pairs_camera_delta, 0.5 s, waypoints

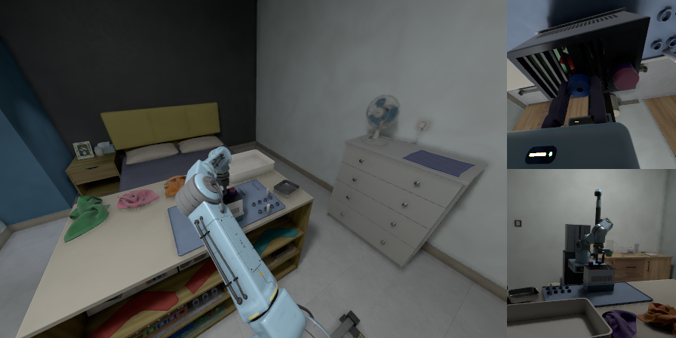R -148 114 865, 1 86 51, 87 -26 42, 31. Base. Camera 729, 0 -86 -50

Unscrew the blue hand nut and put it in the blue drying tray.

position x=-14 y=-4 z=+6 rotation rx=-1.2 ry=-53.3 rz=-31.4 grip=-30
